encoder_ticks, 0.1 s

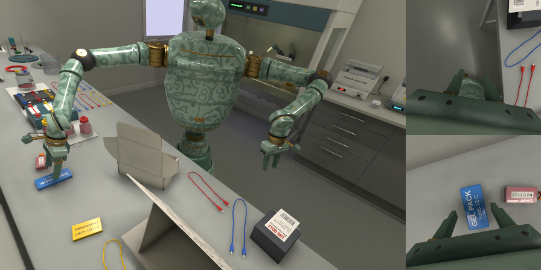R joints 94 67 -122 74 95 -55 78, 494 -575 56, 21 -22 -95, -73 -69 0, 76. L joints 108 54 -122 111 102 -77 102, 464 294 133, 12 6 -99, 38 -93 -1, 43. Torso joints 350. Base. Camera 1132 -91 705, -83 10 -55, 3 99 13
3118,2808,656,2890,3129,1424,2931,76,3277,2666,659,3306,3205,1169,3210,43,350,0,0,2048

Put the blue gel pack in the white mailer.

3065,2781,659,2850,3120,1479,2918,76,3277,2666,659,3306,3205,1169,3210,43,350,0,0,2048
